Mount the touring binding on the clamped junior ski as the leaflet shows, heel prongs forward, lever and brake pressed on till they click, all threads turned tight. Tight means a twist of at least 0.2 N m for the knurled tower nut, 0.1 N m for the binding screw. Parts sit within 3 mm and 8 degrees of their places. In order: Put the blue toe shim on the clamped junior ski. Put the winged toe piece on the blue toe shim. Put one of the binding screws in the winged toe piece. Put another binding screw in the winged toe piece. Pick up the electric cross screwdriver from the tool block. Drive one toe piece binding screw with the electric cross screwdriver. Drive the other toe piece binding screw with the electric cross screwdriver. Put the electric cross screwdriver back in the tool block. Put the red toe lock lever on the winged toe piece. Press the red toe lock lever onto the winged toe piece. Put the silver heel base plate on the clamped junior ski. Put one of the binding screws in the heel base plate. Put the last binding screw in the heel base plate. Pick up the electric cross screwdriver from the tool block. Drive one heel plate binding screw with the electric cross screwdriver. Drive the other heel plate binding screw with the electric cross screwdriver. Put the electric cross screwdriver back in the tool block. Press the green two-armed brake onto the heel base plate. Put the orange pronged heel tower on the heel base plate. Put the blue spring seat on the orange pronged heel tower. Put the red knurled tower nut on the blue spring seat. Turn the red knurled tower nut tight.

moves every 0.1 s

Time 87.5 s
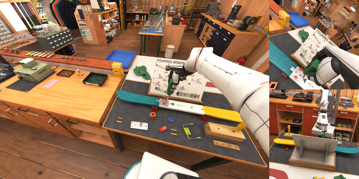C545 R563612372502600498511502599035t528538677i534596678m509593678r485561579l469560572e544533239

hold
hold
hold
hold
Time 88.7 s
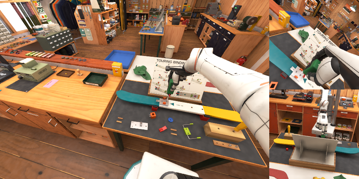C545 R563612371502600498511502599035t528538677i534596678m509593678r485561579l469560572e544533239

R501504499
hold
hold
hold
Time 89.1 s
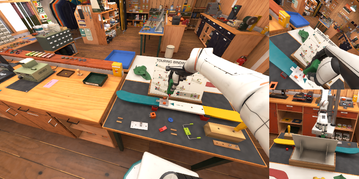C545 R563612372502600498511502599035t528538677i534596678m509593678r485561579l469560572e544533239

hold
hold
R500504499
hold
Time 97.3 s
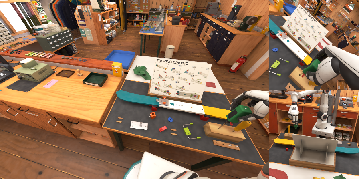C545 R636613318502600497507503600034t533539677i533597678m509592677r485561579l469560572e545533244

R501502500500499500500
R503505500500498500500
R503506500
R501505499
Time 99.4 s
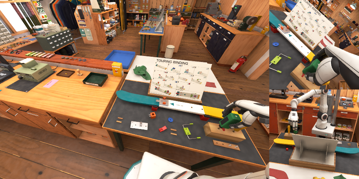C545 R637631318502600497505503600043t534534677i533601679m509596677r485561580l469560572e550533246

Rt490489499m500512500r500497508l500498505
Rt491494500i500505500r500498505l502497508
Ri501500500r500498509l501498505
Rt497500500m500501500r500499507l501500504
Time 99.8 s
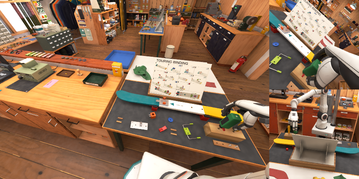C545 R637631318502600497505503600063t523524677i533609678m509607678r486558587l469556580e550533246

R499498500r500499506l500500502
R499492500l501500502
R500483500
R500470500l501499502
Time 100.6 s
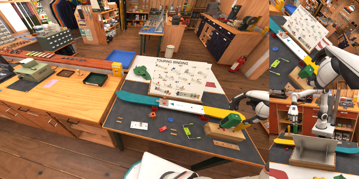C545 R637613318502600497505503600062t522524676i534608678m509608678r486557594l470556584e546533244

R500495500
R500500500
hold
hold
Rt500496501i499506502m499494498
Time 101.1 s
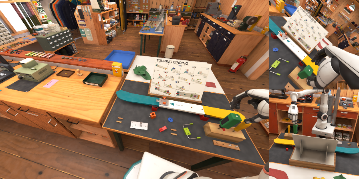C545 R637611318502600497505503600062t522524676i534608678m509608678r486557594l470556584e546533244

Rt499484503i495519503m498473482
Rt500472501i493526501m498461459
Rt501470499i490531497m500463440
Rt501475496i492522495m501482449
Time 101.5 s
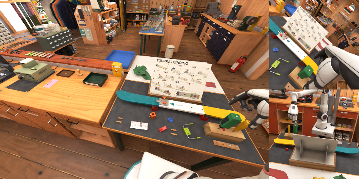C545 R637611318502600497505503600088t522494678i525642678m507564625r486557594l470556584e546533244

Rt500486497m501494472
Ri498503499m501499489
hold
hold
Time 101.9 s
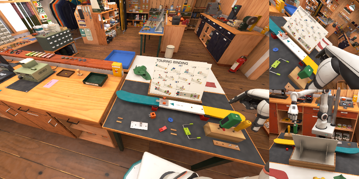C545 R637611318502600497505503600098t521484675i522646677m508562606r486557594l470556584e546533244

hold
R500499499500505500500t500503501i500496501
R500499499500511500500t500508501i500491501
R499499500500516500500t500511501i500488501
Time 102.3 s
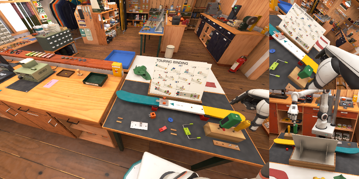C545 R637611318501600497517503599089t521490677i522639679m509561606r486557594l470556584e544533243

R499499501500518500500t500512500i500490499
R496496502500518499500t500512500i500490499
R492494504500518499500t500513500i500489500
R484498507500518499500t500514500i500487500
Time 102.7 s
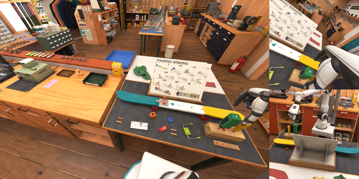C545 R635610319500600496544503590066t521506677i522625678m509561606r486557594l470556584e537533240

R476505509500518499500t500513500i500487500
R473509508500518499500t500512500i500488495
R473511506500518500500t500510497i500488487
R474513505500518500500t500509491i501488479
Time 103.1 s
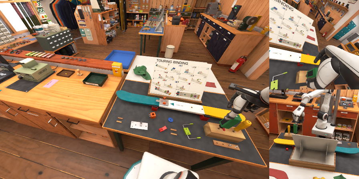C545 R625613322499600496565503576045t522519676i522609672m509561606r486557594l470556584e529535231

R475514505500517500500t501510484i502489484
R475513504501517500500t501507486i502490492
R475514504500518500500t500504491i501489499
R475514503500518500500t501507493i501495500
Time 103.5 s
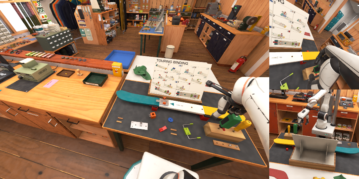C545 R613620325499600498585502553026t523530659i524593657m509561605r486557594l470556584e528537222

R475515503500518500500t502511495i501495500
R474515502500518501500t502510496
R474515502499519501500t501507499
R474516501499519501500
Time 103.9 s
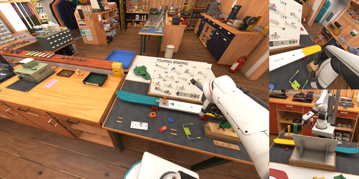C545 R601626326500600499596501527014t524541655i525590657m509561605r486557594l470556584e534537218

R475516501499518501500
R475516500499519501500t500502500
R475516500499519501500t500500499i500497499
R474517500499519501500t500498500i499500500
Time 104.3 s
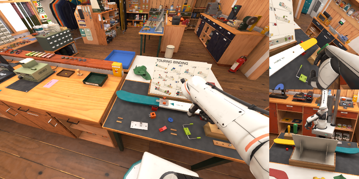C545 R590633326500600500600500499011t524543655i525589657m509561605r486557594l470556584e541535224

R474517500499519502500t500500499
R474517500499519502500t500501500
R474517499499519502500
R474516498499519502500
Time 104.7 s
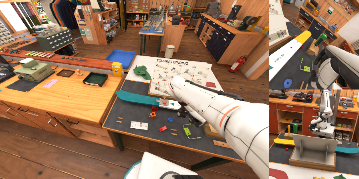C545 R579640326500600500596500471012t524543654i525590657m509561605r486557594l470556584e545533235

R474516498499519502500
R474517498500519501500
R474517498499519501500
R474517497499519502500
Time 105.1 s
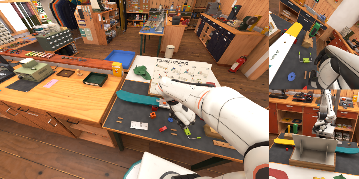C545 R569646325501600501585499448012t524543654i525590657m509561605r486557594l470556584e545533248

R475517497500519502500
R475517497500519502500
R475517497499519502500
R475517497499519502500
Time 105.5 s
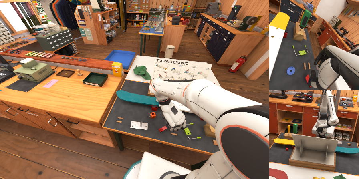C545 R557655324502600500565499424012t524543654i525590657m509561605r486557594l470556584e543534259

R475518497500520502500
R477519496500519502500
R478520496500519502500
R483521496500515502500
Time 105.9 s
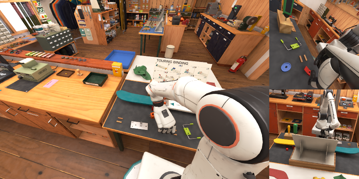C545 R548663323503600500541499409012t524543654i525590657m509561605r486557594l470556584e541537269

R489520498500508502500
R494515498500504503500
hold
hold
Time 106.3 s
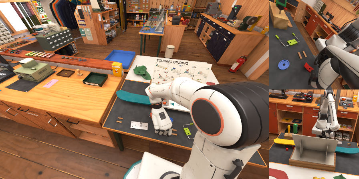C545 R545668323501600500536500407012t524543654i525590657m509561605r486557594l470556584e540538274

hold
hold
R501507500
R501514501
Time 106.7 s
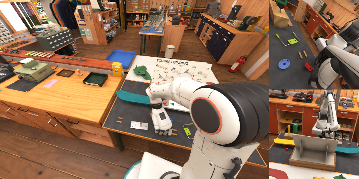C545 R545670323500600500536500407012t524543654i525590657m509561605r486557594l470556584e540538274

R501515500
R501510499501499500500
R501505499
hold
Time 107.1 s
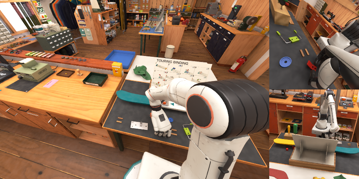C545 R545675323501600501537500407012t524543654i525590657m509561605r486557594l470556584e540540277

hold
Rt500503500i500497500
Rt500505500i501495500
Ri501494500
Rt500503500i501494499
Rt500502500i500494499m500501500
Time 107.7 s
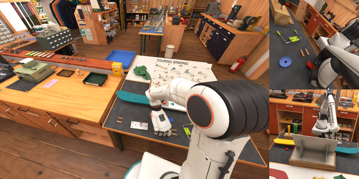C545 R545675323501600501537500407005t524547654i525586657m509561605r486557594l470556584e540540277

Rt500499500i500498499
Rt501502498i501496498m500501497r500501498l500500498
Rt501505497i501494496m500500495r500500496l501500496
Rt501506497i501494497r500500496l501501496
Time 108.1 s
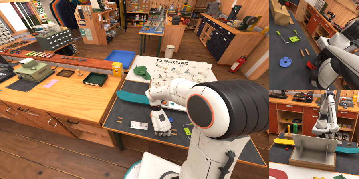C545 R545675323501600501537500407005t525546654i526584656m509562602r486557592l470556582e540540277

Rt501508497i501493497m500500495r500500496l501501496
Rm500500496r500500496l501501497
Rm500500496r500501496l501501497
Rm500500496r500501496l500501497
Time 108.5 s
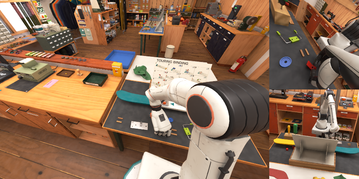C545 R545675323501600501537500407005t525546654i526584656m509562597r486557587l470557578e540540277

Rm500500496r500501496l500501497
Rm500500496r500501496l500501497
Rm500501496r500501496l500501497
R501499499
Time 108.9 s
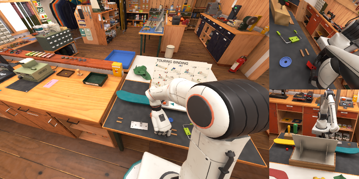C545 R545675323501600501537500407005t525547655i526584656m509562592r486558582l469559574e540540277

Rm500502498r499502498l500501498
R501500499
R501500499
hold
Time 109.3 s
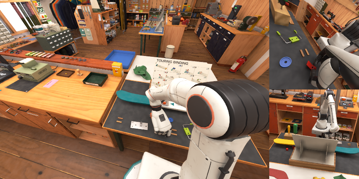C545 R545675323501600501537500407006t524546655i526584656m509564590r486560580l469560572e540540277

R501499499500499500500
R501499499500496500500
R500498499500492500500
R500498499500487500500
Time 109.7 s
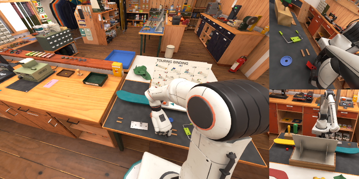C545 R546674323501600501541500409006t524547655i526584656m509564590r485560580l469560572e539539276

R501497499500484500500
R501495499500482500500
R501490500500482500500
R501485502501481499500
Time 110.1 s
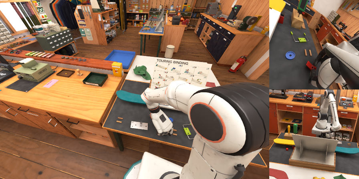C545 R546672323500600500565500424006t524547655i526584656m509564590r485560580l469560572e538537271

R501482504501481499500
R501481506500481500500
R502483508500482500500
R502485510500482499500
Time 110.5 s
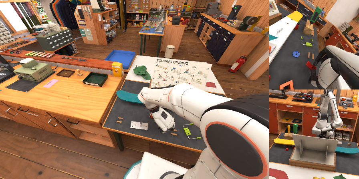C545 R546664326500600501584501446006t524547655i526584656m509564590r485560580l469560572e540535262

R501486512500482499500
R501486514501481500500
R501487514501482500500
R501488515501482499500
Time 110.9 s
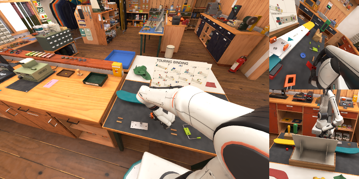C545 R546658332500600501596501472006t524547655i526584656m509564590r485560580l469560572e541534256

R501490516501482500500
R501490516501481500500
R501490517501481500500
R500491517501482500500
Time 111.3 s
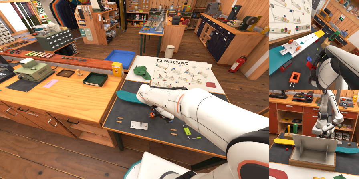C545 R546654339499600501600501501006t524547655i526584656m509564590r485560580l469560572e542533251

R501492517501482500500
R501492517501482500500
R501492517501481500500
R500492517501481500500
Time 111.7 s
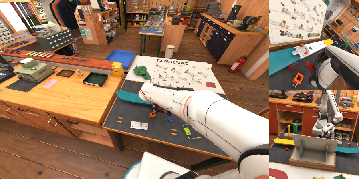C545 R546651347499600501596500529006t524547655i526584656m509564590r485560580l469560572e544533248

R500493518502481500500
R501493518502482501500
R501493517501482501500
R500493518501481501500
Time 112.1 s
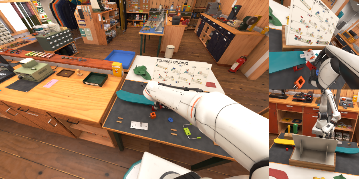C545 R546648354499600501585501552006t524547655i526584656m509564590r485560580l469560572e545533245

R500494518502482501500
R501494518502482501500
R501494518502482501500
R501494519502482500500
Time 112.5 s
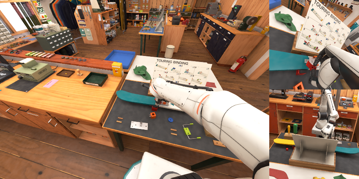C545 R546645364498600500564501577006t524547655i526584656m509564590r485560580l469560572e545533244

R501496519501482500500
R501496519501481501500
R502499518501482502500t501509496i501494498m500500499r500501499
R503502517502482501500
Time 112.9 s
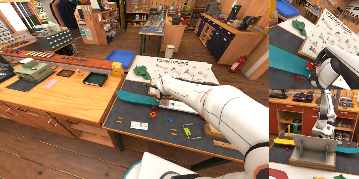C545 R546644371498600500543501590006t524547655i526584656m509564590r485560580l469560572e545533248

R503507513502485501500
R503513507502491501500
R502513503501496501500
R501507500
